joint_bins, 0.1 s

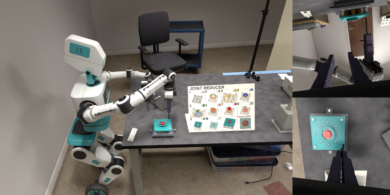R joints 115 20 -96 49 107 -108 -139, 573 -198 139, 0 0 -100, 17 98 0, 3. L joints 66 41 -60 103 141 -38 118, 461 -54 162, 0 -100 0, 100 0 0, 36. Torso joints 210. Base. Camera 451 -1253 990, -2 82 -57, 100 -2 -6

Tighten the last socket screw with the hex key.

129 128 125 128 131 129 173 0 128 128 128 128 128 128 128 72 128 128 128 128
